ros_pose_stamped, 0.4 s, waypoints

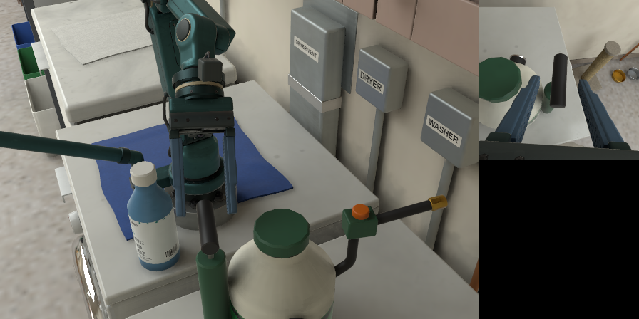R 302 -84 273, 68 -26 -69, -27 -96 10, 52. Camera 770 -227 702, -74 31 -59, 41 91 -4
pose: {position: {x: 0.3024, y: -0.0835, z: 0.2730}, orientation: {x: 0.912, y: -0.108, z: 0.384, w: 0.098}}
gripper: {position: 0.0520}

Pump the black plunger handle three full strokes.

pose: {position: {x: 0.3306, y: -0.0948, z: 0.2435}, orientation: {x: 0.910, y: -0.110, z: 0.389, w: 0.096}}
